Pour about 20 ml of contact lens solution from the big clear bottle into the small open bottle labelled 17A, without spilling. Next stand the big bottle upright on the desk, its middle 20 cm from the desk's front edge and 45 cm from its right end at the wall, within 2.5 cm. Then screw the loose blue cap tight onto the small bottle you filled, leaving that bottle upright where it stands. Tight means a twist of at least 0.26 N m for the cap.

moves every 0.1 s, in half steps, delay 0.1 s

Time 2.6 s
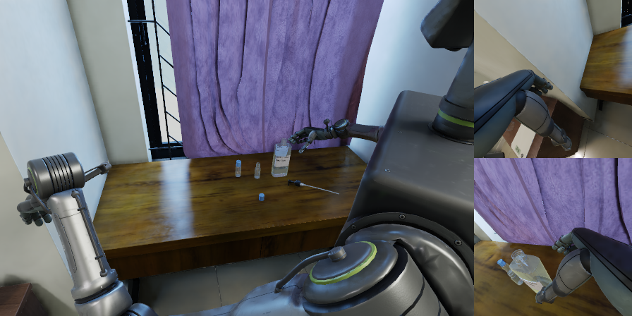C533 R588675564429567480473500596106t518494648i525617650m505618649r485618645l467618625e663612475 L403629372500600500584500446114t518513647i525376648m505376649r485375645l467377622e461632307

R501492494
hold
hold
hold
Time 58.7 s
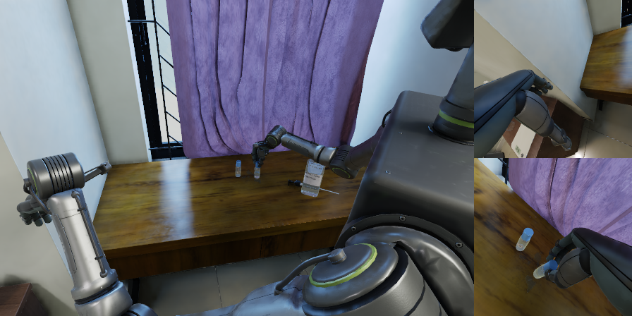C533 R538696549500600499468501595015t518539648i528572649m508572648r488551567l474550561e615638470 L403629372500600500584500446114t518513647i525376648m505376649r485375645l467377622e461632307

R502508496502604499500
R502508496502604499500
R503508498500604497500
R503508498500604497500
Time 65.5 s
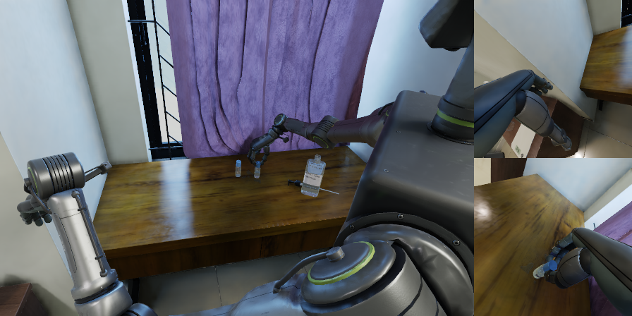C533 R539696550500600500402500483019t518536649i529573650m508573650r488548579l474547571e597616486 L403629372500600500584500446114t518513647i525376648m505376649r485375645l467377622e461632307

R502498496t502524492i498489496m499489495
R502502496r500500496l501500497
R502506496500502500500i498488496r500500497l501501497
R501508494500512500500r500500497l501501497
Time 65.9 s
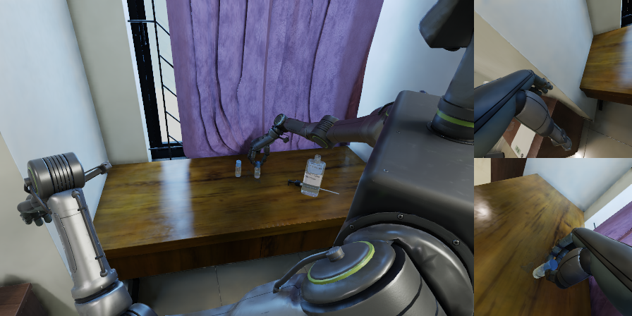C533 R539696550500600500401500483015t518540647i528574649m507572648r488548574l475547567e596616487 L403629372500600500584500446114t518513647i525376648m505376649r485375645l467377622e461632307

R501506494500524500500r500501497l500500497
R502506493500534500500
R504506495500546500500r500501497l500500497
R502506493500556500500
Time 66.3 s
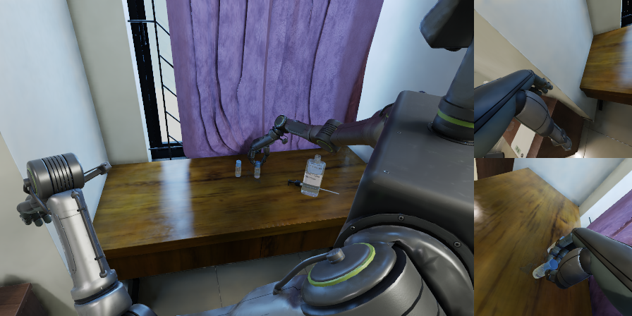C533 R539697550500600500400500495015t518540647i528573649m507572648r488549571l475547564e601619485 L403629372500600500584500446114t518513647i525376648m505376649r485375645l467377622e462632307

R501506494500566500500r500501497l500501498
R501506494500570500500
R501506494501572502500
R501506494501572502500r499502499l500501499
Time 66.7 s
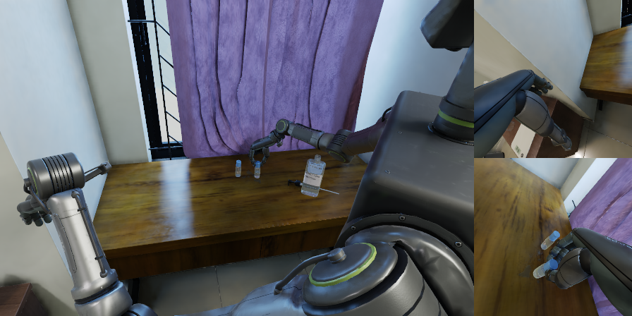C533 R539697550501600500404501529015t518540647i528573649m507572648r489550567l474548561e612627480 L403629372500600500584500446114t518513647i525376648m505376649r485375645l467377622e461632307

R501506494501572502500
R500506497501572502500
R500506497500572500500
R500506497500576500500
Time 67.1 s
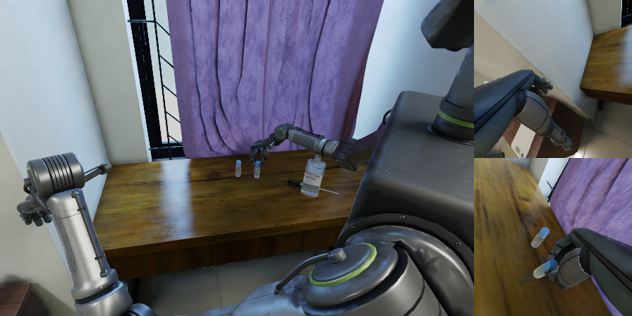C533 R538697550500600500423500563015t518540647i528573649m507572648r488551567l474549560e618633475 L403629372500600500584500446114t518513647i525376648m505376649r485375645l467377622e461632307

R502506496500578500500
R500506497502586499500
R500506497502592499500
R500506497502598499500
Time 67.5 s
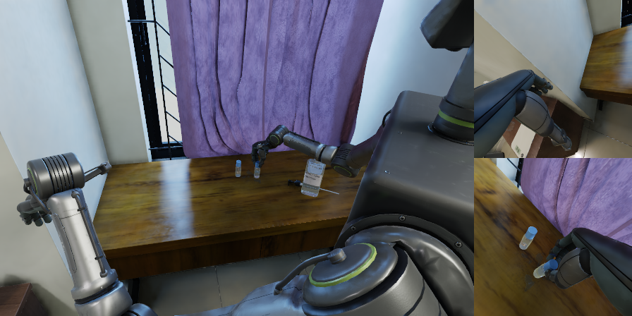C533 R538697550500600499456500590015t518540647i528573649m507572648r488551567l474549560e616637471 L403629372500600500584500446114t518513647i525376648m505376649r485375645l467377622e461632307

R500506497502602499500
R502506499502604499500
R502506499500604497500
R502506499500604497500
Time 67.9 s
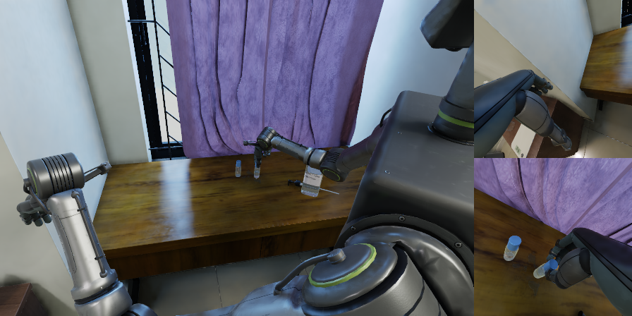C533 R538697550499600500509500600015t518540647i528573649m507572648r488551567l474549560e605640467 L403629372500600500584500446114t518513647i525376648m505376649r485375645l467377622e461632307

R502506496500604497500
R502506496500600497500
R504506495500594497500
R504506495499586498500
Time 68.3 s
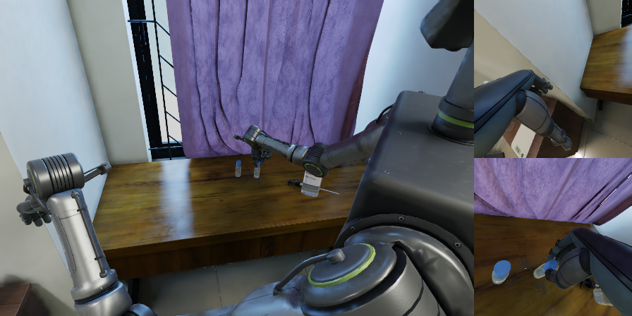C533 R538697550499600500560500580015t518540647i528573649m507572648r488551567l474549560e588636468 L402629372500600500584500446114t518513647i525376648m505376649r485375645l467377622e462632307

R504506495499574498500
R505504496499560498500
R504500495499538498500
R505494494499520498500
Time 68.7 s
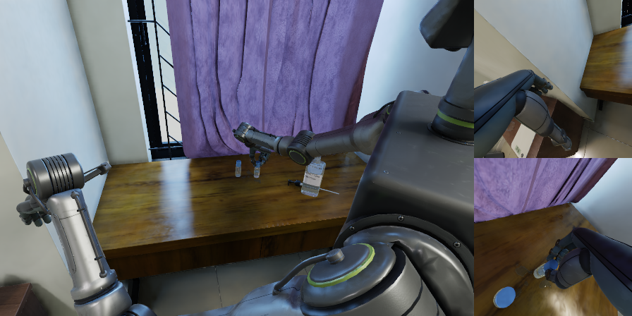C533 R538697550499600500585500553015t518539647i528573649m507572648r488551567l474549560e572625472 L402629372500600500584500446114t518513647i525376648m505376649r485375645l467377622e462632307

hold
hold
hold
hold
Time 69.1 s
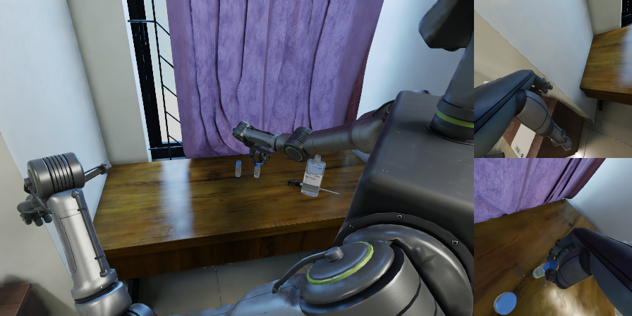C533 R538697550500600500589500546015t518540647i528573649m507572648r488551567l474549560e569622473 L403629372500600500584500446114t518513647i525376648m505376649r485375645l467377622e461632307

R502496496
hold
hold
hold
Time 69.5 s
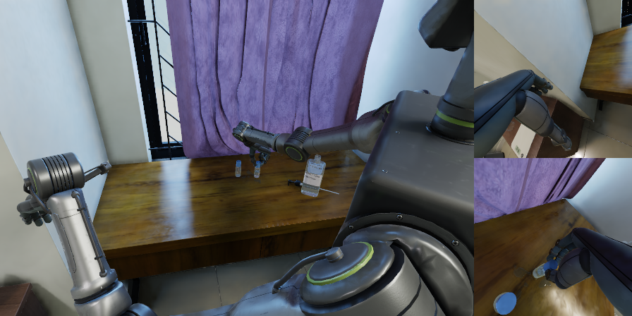C533 R538697550500600500589500546015t518540647i528573649m507572648r488551567l474549560e569622473 L402629372500600500584500446114t518513647i525376648m505376649r485375645l467377622e461632307

hold
hold
hold
hold
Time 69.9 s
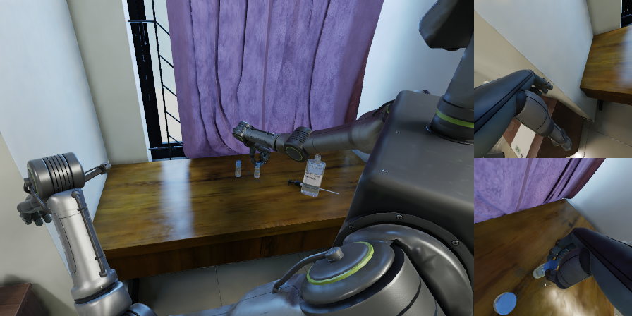C533 R538697550500600500589500546015t518540647i528573649m507572648r488551567l474549560e569622473 L403629372500600500584500446114t518513647i525376648m505376649r485375645l467377622e461632307

hold
hold
hold
hold
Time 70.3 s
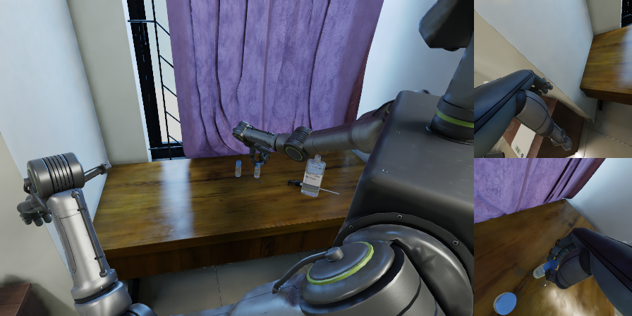C533 R538697550500600500589500546015t518540647i528573649m507572648r488551567l474549560e569622473 L403629372500600500584500446114t518513647i525376648m505376649r485375645l467377622e461632307

hold
hold
hold
hold
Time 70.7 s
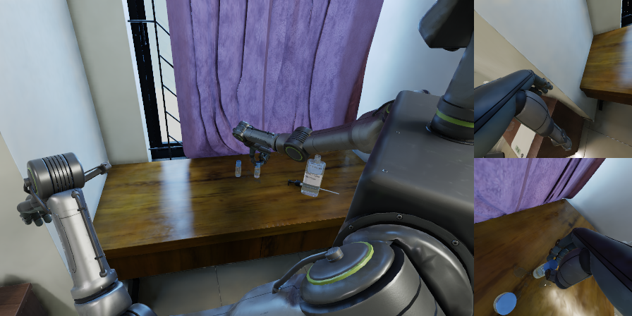C533 R538697550500600500589500546015t518540647i528573649m507572648r488551567l474549560e569622473 L403629372500600500584500446114t518513647i525376648m505376649r485375645l467377622e461632307

hold
hold
hold
Lr500501500
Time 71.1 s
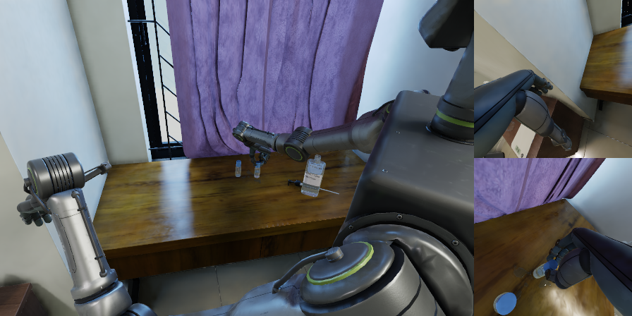C533 R538697550500600500589500546015t518540647i528573649m507572648r488551567l474549560e569622473 L403629372500600500584500446114t518513647i525376648m505376649r485375645l467377622e461632307

Li501500500m501500500r500521501l500506503
Li502500500m502500500r501556487l503537507
Li503500500m502500500r503572452l508570486
Lm502500500r503548440l508565452
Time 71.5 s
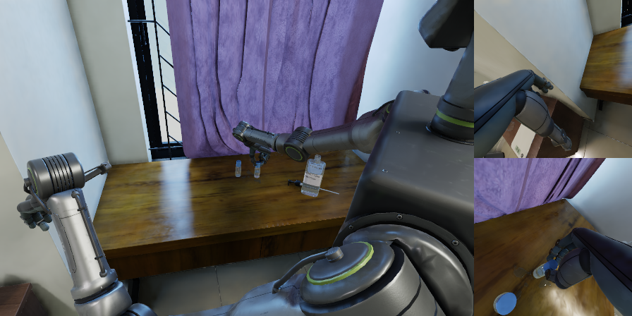C533 R538697550500600500589500546015t518540647i528573649m507572648r488551567l474549560e569622473 L403629372500600500584500446114t518513647i527376649m506376649r486420638l468404630e461632307

Lr501517454l504532446
Lr501502481l501505468
Lr500500494l499497491
R502494496t501520493i498488496 Lt500499500i500501500m500501500r500500497l501500495
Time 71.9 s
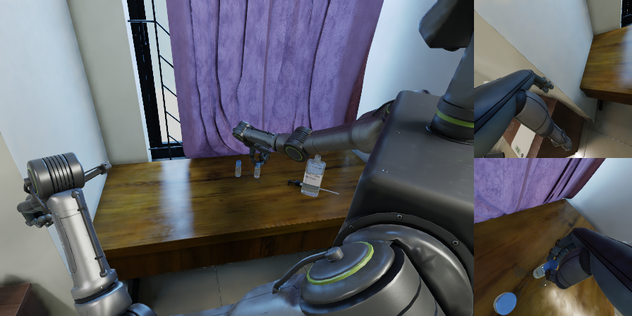C533 R538697550500600500589500546015t518540647i528573649m507572648r488551567l474549560e569622473 L403629372500600500584500446114t518513647i528376648m508376649r488452582l474454576e461632307

R502476496500496500500t501519494m500491497 Ll501500498
R502454496500490500500t501518494i498489496m500492497 Lt500497501i500502501r500500499l501500498
R500440493500476503500i498490497 Lt500498501m500502500l500500499
R498438491501460504500t501516495m500493497
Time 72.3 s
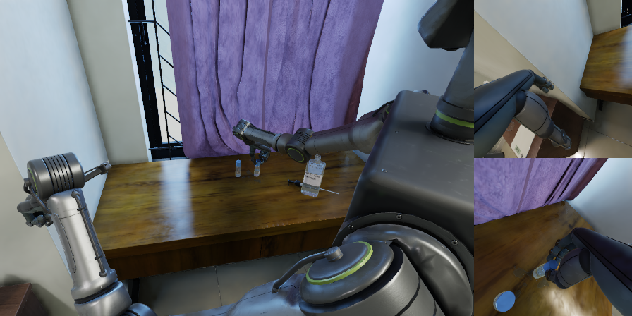C533 R538693550500600500588500548015t517539647i528573649m507572649r488551567l474549560e571623473 L402629372500600500584500446114t518511647i528377649m508376649r488452579l475453572e461632307

R496442488499450506500 Lt500498500m500501500
R488442481500436507500 Lt500499500i500502500
R478440471500426507500 Lt500494502i500502501m500503501r500500499l501500499
R468438461502414509500 Lt500498500i500501500m500503500r501500500l501500500
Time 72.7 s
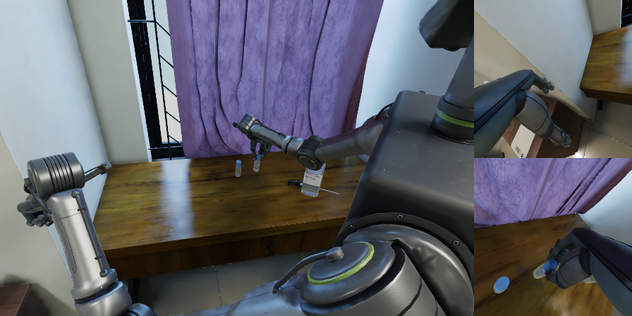C533 R536684549497600499571503571016t517539647i528573649m507572649r488551567l474549560e583631472 L403629372500600500584500446112t518508648i528380650m508378649r488452579l474454571e461632307

R457438450503408510500 Lt500498500m500501500r500499500
R447442440504404512500 Lt500495501i500502501m500502500r500500499l500500499
R436448431507402512500 Lt500499500i500501500m500502500r499500500l499500500
R427454422507402512500 Lt500498499i500503499m500504499l500500501
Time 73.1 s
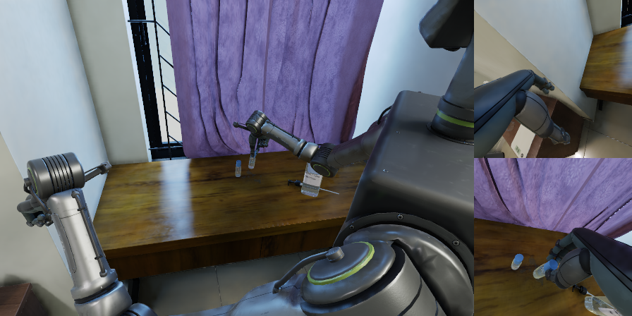C533 R529675541493600498528504596016t517539647i528573649m507572649r488551567l474549560e596637470 L403629372500600500584500446105t518503649i528381650m508381649r488452578l475454570e461632307

R419458416508400514500 Lm500504500r500500501l500500501
R413464408508400514500 Lt500498499i500502499m500505500l501500500
R408468404511400514500 Lt500498500m500502500
R404474399512402516500 L503504508504502499500t500492501i500504501m500505500r500500498l501500498
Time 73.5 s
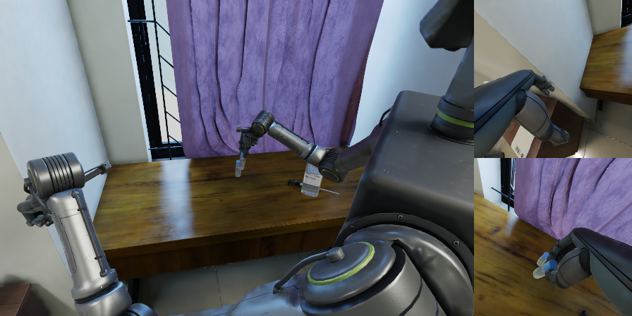C533 R516669528488599498474499596016t517539647i528573649m507572649r488551567l474549560e604640467 L403629372500600500584500446098t518501648i528385649m508387649r488452579l475454571e461632307

R399476396512402516500 L508514524508504497500t500498500i500502500m500501500r500500499l501500500
R396482395512404516500 L513528548514508495500t500498500i500505500m500503500r500500501l500500501
R393486395515404516500 L520542573520512490500m500502500r500500501l500500501
R393490395515404516500 L528552594526516488500i500501500m500501500
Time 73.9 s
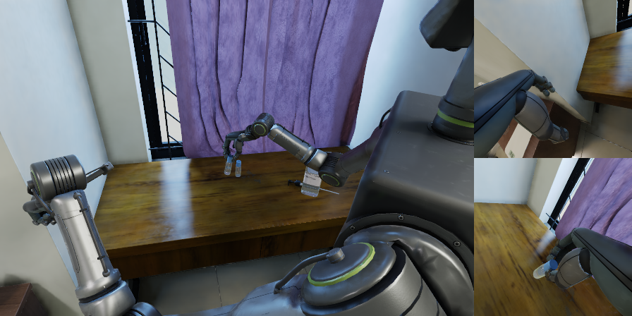C533 R500666512483598497428490569016t517539647i528573649m507572649r488551567l474549560e603643464 L404632377502600504583501444091t518498648i528390649m507389649r488452579l475454571e463633308

R393492395518404517500 L532560606529518486500t500494500i500502500m500503500r500500499l500500499
R395492397518404517500 L537562612532518486500t500499500m500501500r500499500
R396496395520404517500 L540562613534518485500i501500500r500499500
R397496400520404517500 L543564613535516484500t500495500i500503500m500503500r500500499
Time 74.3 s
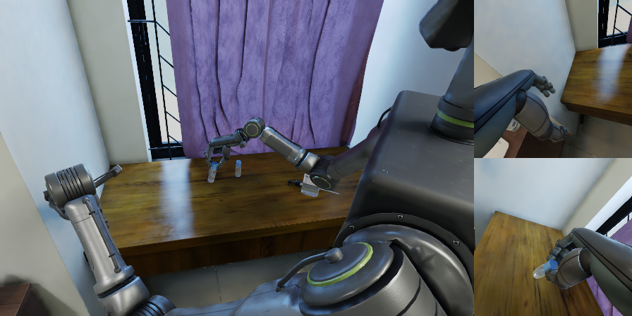C533 R483665496477597496405479522016t517539647i528573649m507572649r488551567l474549560e595645460 L409641395511598518577503436086t518495648i528392649m507392649r488452578l474454570e468636314

R401500402520404517500 L544564615535516484500t500499500i500502500m500501500r500501500
R406500405523404518500 L544564615536514485500t500496500i500505500m500504500l500500501
R413502410523404518500 L547562615535512486500t500499500i500501500m500501500
R419502418526404518500 L550562613535512486500t500493500i500503500m500504500r500499499l501500499
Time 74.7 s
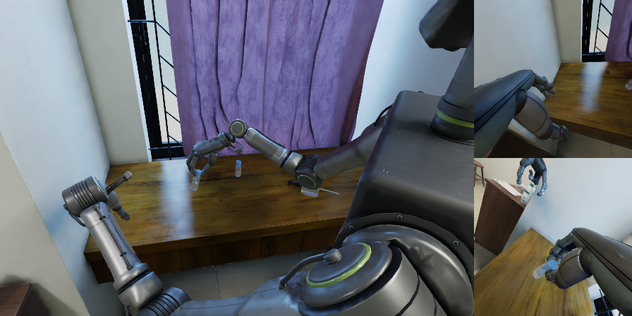C533 R468665481472596495409472469016t517539647i528573649m507572649r488551567l474549560e579642458 L416651414522592534571509430080t518492648i528395649m507395649r488453578l474454571e475639320

R426502425526404518500 L554562612535510486500t499500500i500501500m500501500r500499500l501500500
R435502434528406517500 L556560611535508486500t500498500i500505500m500504500
R446502441530406517500 L560558613532506486500t500498500i500505500m500505500r500500501
R457500452530410517500 L561554607530504487500t500496500i500505500m500505500
